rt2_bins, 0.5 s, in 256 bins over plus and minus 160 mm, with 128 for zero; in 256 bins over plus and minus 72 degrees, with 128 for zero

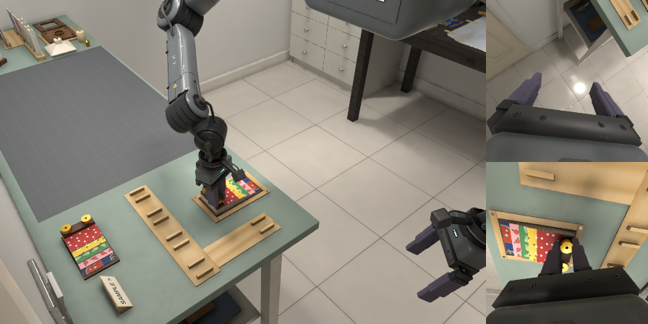R 327 -153 50, 0 0 -100, 94 35 0, 22. L 199 347 173, 36 -32 -88, -69 -73 -1, 94. Base. Camera 730 524 830, -45 -62 -64, -80 60 -2

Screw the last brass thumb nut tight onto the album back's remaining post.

0 128 128 128 128 128 31 218 128 128 128 128 128 128 0 128 128 128
